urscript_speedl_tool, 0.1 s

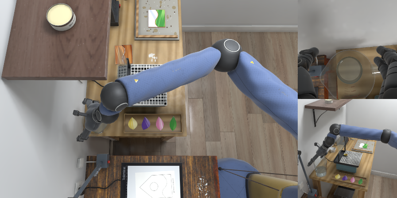R -285 885 133, -56 83 2, 14 6 99, 141, tips 0 -83 177, 15 81 178, -15 81 178. Camera 1900, 0 97 25, 100 0 0

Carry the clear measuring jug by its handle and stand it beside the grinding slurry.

speedl(in_tool([-0.025, 0.024, -0.030, -0.14, 0.10, 0.35]), a=5)
rq_move(17)
set_thumb([0.000, 0.000, 0.000])
set_index([0.000, 0.000, 0.000])
set_middle([0.000, 0.000, 0.000])
